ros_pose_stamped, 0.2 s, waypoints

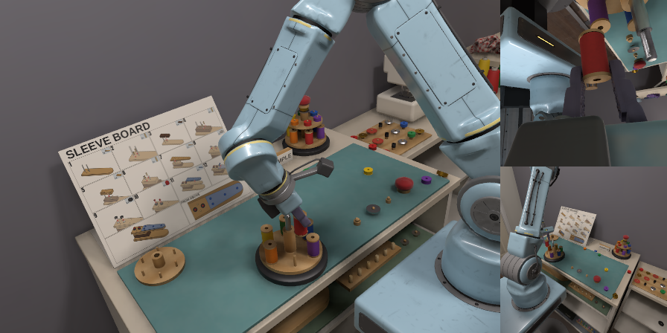R 315 202 163, -16 -44 -89, 94 -34 0, 26. Camera -135 595 645, 72 -47 -51, -60 -79 -12
pose: {position: {x: 0.3149, y: 0.2020, z: 0.1626}, orientation: {x: 0.796, y: 0.556, z: -0.197, w: 0.137}}
gripper: {position: 0.0257}

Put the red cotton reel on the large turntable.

pose: {position: {x: 0.3168, y: 0.2187, z: 0.1339}, orientation: {x: 0.775, y: 0.586, z: -0.189, w: 0.140}}
gripper: {position: 0.0000}
